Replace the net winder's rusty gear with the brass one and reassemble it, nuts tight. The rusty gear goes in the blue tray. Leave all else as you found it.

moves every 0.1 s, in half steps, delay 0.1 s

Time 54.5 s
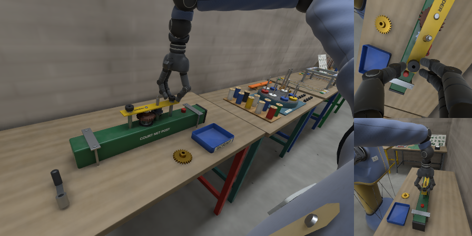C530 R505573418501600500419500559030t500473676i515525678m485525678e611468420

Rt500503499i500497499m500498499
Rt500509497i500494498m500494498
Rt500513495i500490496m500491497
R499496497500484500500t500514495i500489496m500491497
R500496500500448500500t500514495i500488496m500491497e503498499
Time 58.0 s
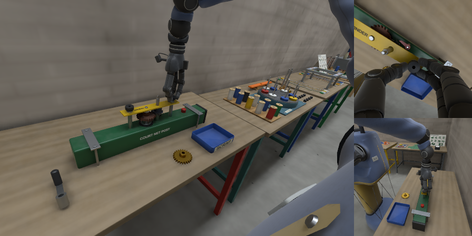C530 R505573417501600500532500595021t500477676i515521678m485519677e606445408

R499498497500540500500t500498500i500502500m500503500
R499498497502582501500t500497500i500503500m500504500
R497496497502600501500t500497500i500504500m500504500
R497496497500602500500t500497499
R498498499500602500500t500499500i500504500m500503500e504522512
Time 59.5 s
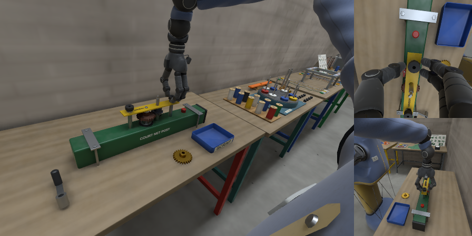C530 R504573418500600500558500418036t500470677i515528678m485528678e609458415

R501498498500600500500
R502498496500598500500e505516509
R502498496500598500500
R502496496500596500500
R502498496500596500500e504516506
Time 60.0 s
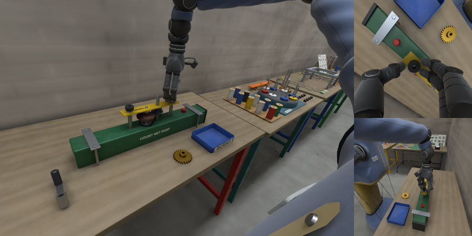C530 R505573418500600500471500404036t500470677i515528678m485528678e610462417

R501496498500598500500
R502496496500598500500
R502498496500596500500e503516508
R500498496500596500500
R500496496500596500500e502512505
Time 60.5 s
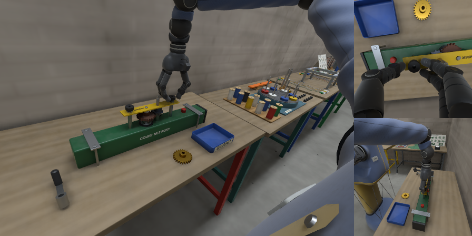C530 R505573418500600500408500462036t500470677i515528678m485528678e611465419

R500498496500596500500
R500496496502594501500t500504500i500496500m500496500e501498498
R500498496500594500500t500505500i500495500m500495500
R498496495500594500500t500505500m500495500e501504503
R500498496500568500500t500504500i500495500m500496500
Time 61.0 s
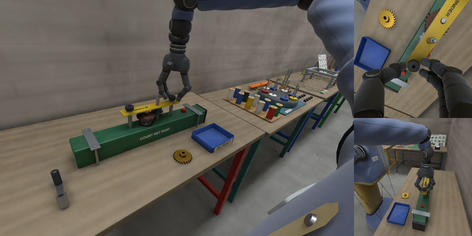C530 R505573418500600500411500546030t500473677i515526678m485525678e611466419

R499496497500530500500t500503499i500498499m500498499
Rt500509497i500495498m500494498
Rt500515494i500490496m500490496
Rt500517493i500489496m500490496
R499496497502472501500t500517494i500488497m500490497
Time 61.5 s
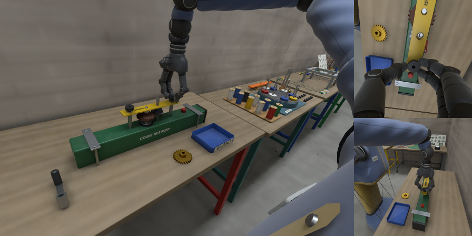C530 R505573418501600500429501571022t500477676i515522677m485520677e611467420

R498494499502432501500e503494497
R498494499500406500500
R498496499500400500500i500488496e500490496
R498496499500398500500t500515494i500489496
R498496499501398498500e498490495
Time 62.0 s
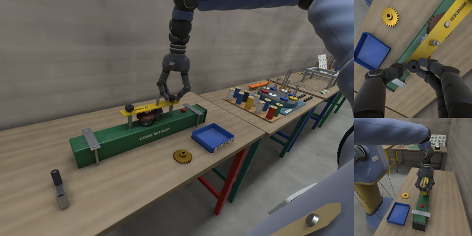C530 R505573418500600500402500520021t500477676i515522678m485519677e611465419

R496496498501400498500t500514495i500490497m500492498
R496496498500400500500e496488494
R496496498500400500500
R497496497500400500500t500513495m500493497e498488495
R497496497500400500500t500512496i500491497m500494498
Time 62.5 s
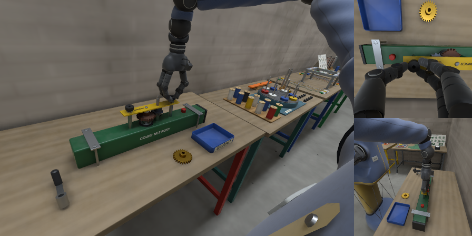C530 R505573418501600500424500435021t500477676i515522678m485519677e610462417

R497496497500400500500t500511496i500492497e499488493
R497496497502400501500
R498496495502400501500e499486493
R498496495501400498500t500512496i500491497
R498496495501400498500t500513495m500493497
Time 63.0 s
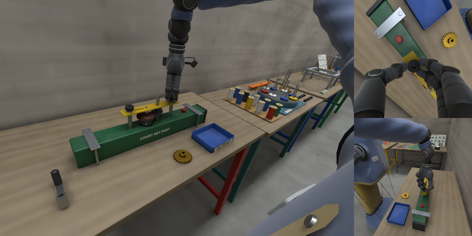C530 R504573418500600500505500400021t500477676i515522678m485519677e610458415

R500496496500400500500e499488493
R500496496500402500500
R500496494500402500500t500513495i500490497m500492497e499486491
R500496496500400500500t500515494i500488496m500490496
R500496496500400500500e501486492
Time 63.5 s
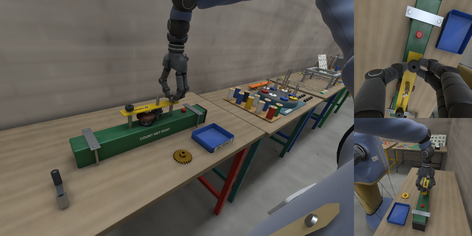C530 R504573418501600500582499442021t500477676i515522678m485519677e608453413

R502496494500400500500t500516494i500487496m500489497
R502496496500400500500e501486492
R502496496500400500500
R502496496500400500500m500489496e499486491
R502498496500400500500t500515495i500488496m500490496
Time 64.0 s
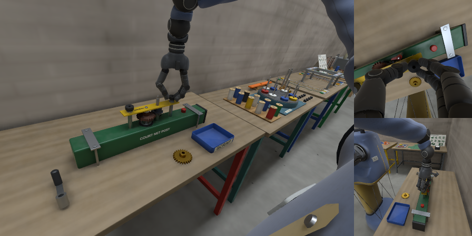C530 R504573417501600500596499530021t500478676i515522678m485519677e607449410

R502498496500400500500t500513496i500490497m500491497e498484490
R501498498500400500500m500492497
R501496498500400500500t500512496
R501494498500402500500i500491497m500493498e498482488
R501490498500406500500t500510497i500492498m500494498
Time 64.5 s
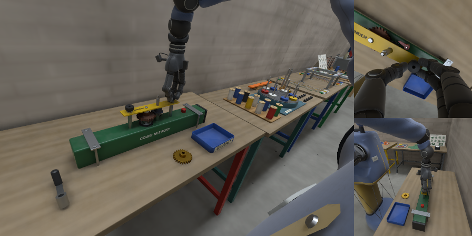C530 R505573417501600500535500594021t500477676i515522678m485519677e606444407

R501490498500438500500i500493498
R501494498500474500500t500509497
Rm500495498
Rt500505498i500496498m500497499
R500496496
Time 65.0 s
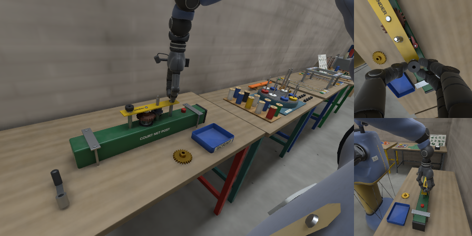C530 R505572418501600500489500599022t500477677i515522678m485520677e606441405

R498482495500502500500e508510506
R498468490500508500500t500508497i500494498m500495498e516524513
R493470471500534500500t500510497i500492498m500493498e519554536
R489482448500564500500t500512496i500490497m500491497e509558541
R486498431500578500500t500515494i500488496m500489496
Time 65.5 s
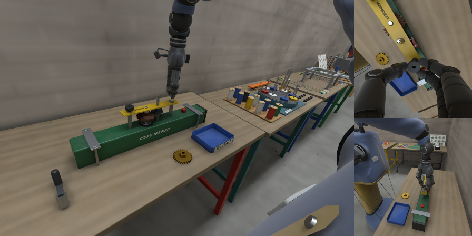C530 R504567415500600500500500600022t500477676i515522677m485520677e609446408

R483508421500578500500t500515494i500487496m500488496
R481514416500576500500i500488496m500489496
R480516418500576500500t500514495e468510508
R482518419498576499500e465508507
R482518419498576499500e462510508
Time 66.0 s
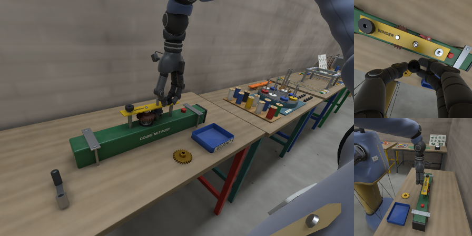C530 R500570396500600501564499577021t500478676i515522677m485520677e603451412

R484518419499576502500e461514510
R483520421499576502500e458512508
R483522421499576502500e453514508
R483534426498578499500e446520510
R485548433498580499500e444528514
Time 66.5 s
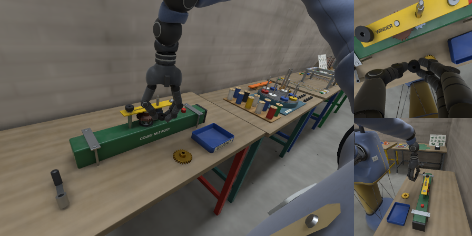C530 R496575375500600501598499518021t500478676i515522677m485520677e590452413

R488562445499580502500e445538518
R491576459499584502500e449552524
R496586474499588502500e453564528
R499590487500588500500e463574532
R500582496500582500500e473568528
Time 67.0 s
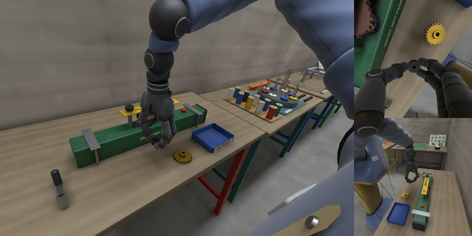C530 R493593363501600500584499446021t500478676i515522677m485520677e574462417

R501572498499572502500e481558520
R501556498501552503500e489558521
R500540496502526501500e494558524
R499526497500508500500t500507498i500493498m500494498
R501514498t500501500i500499500m500499500
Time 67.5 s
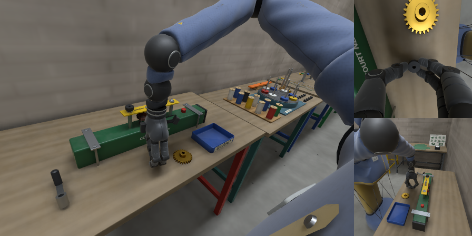C530 R493611363501600500544500410021t500478676i515522677m485520677e568478423

Rt500499500i500501500m500501500
Rt500498500i500503500m500503500
R499502497t500496500i500504500m500504500
Rt500495500i500505500m500506500
Rt500493500i500506500m500506500
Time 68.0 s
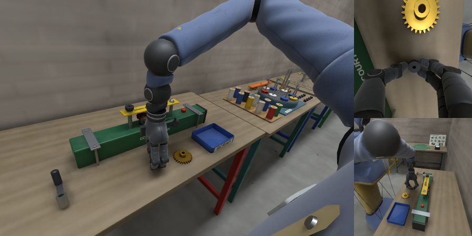C530 R493613363500600500543500410025t500476676i515524677m485523677e568480424

R501500498t500493501i500506501m500507501
R501492498t500493501i500506501m500506501
R501476498m500505501
R499456497500512500500t500499501i500500501m500501501
R500438496500536500500t500502500i500498500m500499500
